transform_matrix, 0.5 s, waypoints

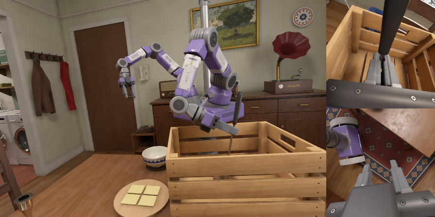R 440 -234 333, 0 37 -93, 100 0 0, 40. L 305 427 207, -64 60 -48, 62 77 15, 8. Camera 826 800 418, -51 -84 -17, -84 53 -9
right matrix: 0.003 1.000 0.000 0.440 0.928 -0.003 0.371 -0.234 0.371 -0.001 -0.928 0.333; gripper: 0.040
left matrix: -0.456 0.618 -0.640 0.305 0.199 0.772 0.604 0.427 0.867 0.148 -0.475 0.207; gripper: 0.008

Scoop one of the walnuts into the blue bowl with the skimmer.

left matrix: -0.456 0.619 -0.640 0.315 0.199 0.772 0.604 0.418 0.868 0.148 -0.475 0.208; gripper: 0.000
